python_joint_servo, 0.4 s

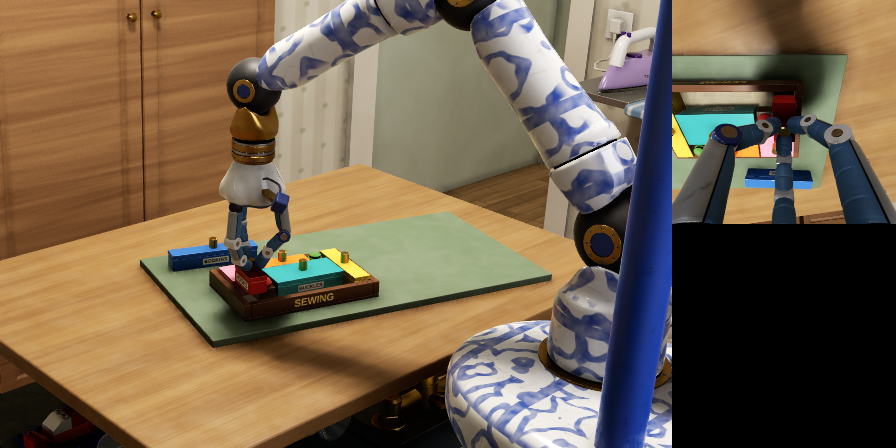R joints -7 37 16 90 -11 55 -18, 545 158 90, 0 0 -100, 72 70 0, 8, tips 0 -11 146, 11 6 145, -10 6 145. Torso joints 527. Base. Camera -575 1094 720, 66 -65 -37, -69 -72 4
arm.servo_j([-0.117, 0.639, 0.281, 1.569, -0.199, 0.963, -0.313])
arm.gripper.move(0.008)
arm.move_thumb(0.000, -0.011, 0.146)
arm.move_index(0.011, 0.006, 0.145)
arm.move_middle(-0.010, 0.006, 0.145)
torso.move(0.527)
base.move(0.000, 0.000, 0.000)

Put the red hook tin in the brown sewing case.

arm.servo_j([-0.122, 0.674, 0.274, 1.586, -0.211, 0.914, -0.313])
arm.gripper.move(0.000)
arm.move_thumb(0.000, -0.002, 0.141)
arm.move_index(-0.002, -0.002, 0.137)
arm.move_middle(0.003, -0.001, 0.138)
